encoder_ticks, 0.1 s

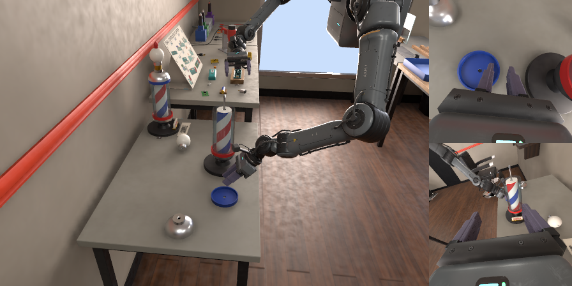R joints 78 57 -118 99 -4 45 -123, 438 -123 330, -8 95 -31, 99 6 -9, 90. L joints 3 44 -54 89 18 -36 -122, 451 302 53, 68 7 -73, 10 -100 0, 30. Torso joints 569. Base. Camera 402 1251 822, 9 -84 -54, -99 -11 0
2940,2693,708,3170,2007,2557,651,90,2077,2545,1436,3065,2248,1639,664,30,569,0,0,2048

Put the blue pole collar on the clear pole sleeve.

2941,2693,708,3169,2006,2557,651,90,2082,2532,1434,3045,2251,1645,664,30,569,0,0,2048
